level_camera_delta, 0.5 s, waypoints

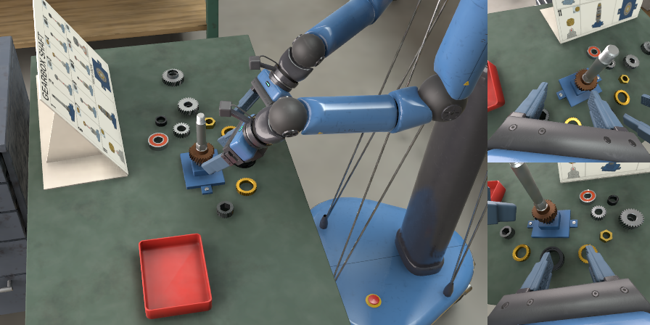R 33 1076 1166, -62 74 -26, -39 0 92, 61. L -29 1038 1015, -62 74 25, 38 0 92, 74. Base. Camera 1155, 2 72 69, 100 -3 0

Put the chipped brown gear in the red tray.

R500501532500507500500 L465542561500511500500 B500500500
